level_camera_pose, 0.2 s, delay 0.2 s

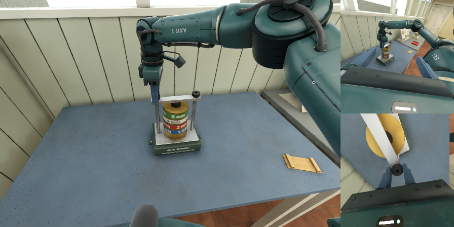R -51 297 448, 1 100 0, -6 0 -100, 30. L -297 57 85, 77 16 61, 62 3 -79, 110. Base. Head -8 40. Camera 548, 0 64 76, 100 0 0
R487574362501600500494500400030 L426514271577516561562503421110 B500500500 E500500

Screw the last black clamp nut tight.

R487574362501600500475500403015
